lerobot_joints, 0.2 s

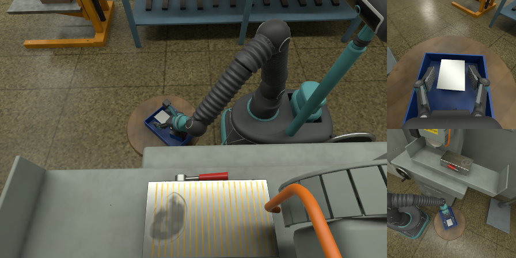R joints -39 17 112 113 -60 119, 586 185 641, 64 -51 -58, -63 -78 0, 72. Torso joints 142. Camera 440 701 1485, 1 -48 -88, -100 1 -2
{"j1.pos": -38.9, "j2.pos": 17.4, "j3.pos": 111.9, "j4.pos": 112.8, "j5.pos": -60.0, "j6.pos": 119.4, "grip.pos": 75, "t1.pos": 141.9}

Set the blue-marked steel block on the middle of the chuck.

{"j1.pos": -38.9, "j2.pos": 17.4, "j3.pos": 111.9, "j4.pos": 112.7, "j5.pos": -60.0, "j6.pos": 119.5, "grip.pos": 33, "t1.pos": 141.9}
